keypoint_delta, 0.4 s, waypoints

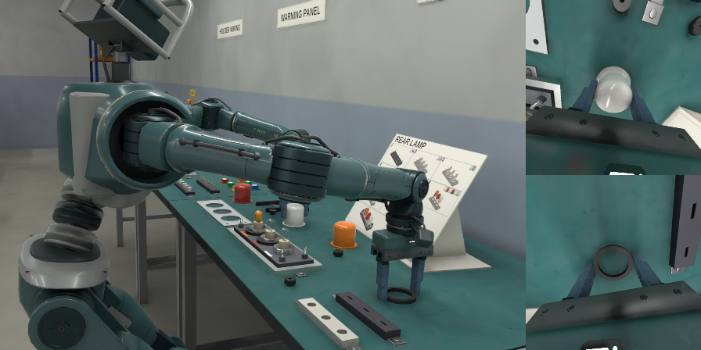R 273 405 952, 0 100 0, -93 0 -37, 66. L 98 385 1440, 0 100 0, 93 0 38, 55. Base. Camera 419, 0 19 98, 100 -2 0

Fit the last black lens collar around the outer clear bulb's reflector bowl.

R498482501496499499504499502 L500500500495500499504500502 B500500500
